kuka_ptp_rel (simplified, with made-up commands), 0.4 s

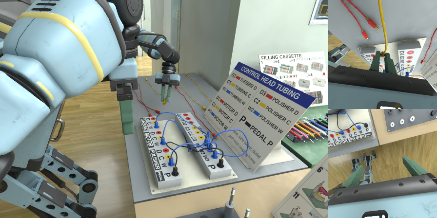R joints 159 85 -95 130 -61 115 -128, 299 -381 311, 0 0 -100, 0 -100 0, 110. L joints 126 33 -114 90 126 -62 105, 504 104 97, -22 -41 -89, 88 -47 0, 14. Torso joints 406. Base. Camera 287 -776 525, 21 86 -47, 97 -23 1

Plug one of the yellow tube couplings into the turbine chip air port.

L: PTP_REL {A1 7.74, A2 -9.66, A3 -2.21, A4 5.55, A5 -10.79, A6 -4.78, A7 -3.18}
L: GRIP(0.3)
